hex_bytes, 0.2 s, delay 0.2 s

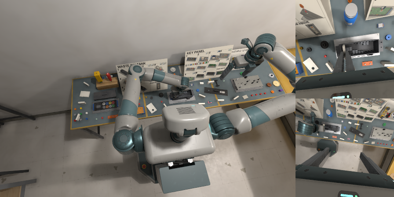R 499 771 460, 0 100 0, 99 0 16, 128. L 233 1172 521, -4 99 11, 99 2 16, 8. Base. Camera 1265, -1 92 38, 100 1 0

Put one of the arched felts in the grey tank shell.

80080080080080080000081E7FA88E801782805FFF800800800
